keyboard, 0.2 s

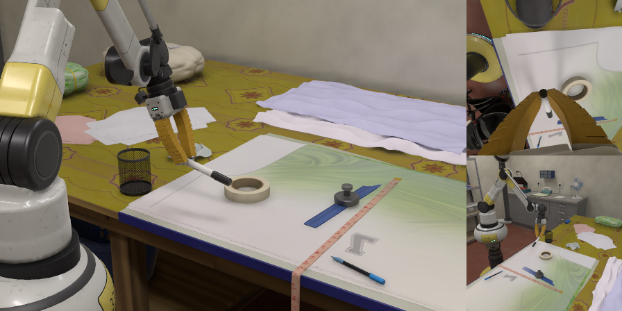R -122 696 1681, 30 95 -13, 49 -3 87, 13. Camera 813, -1 38 93, 100 2 0

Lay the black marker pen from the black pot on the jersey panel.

> d15 f39 s5 k6 e1 l8 x8
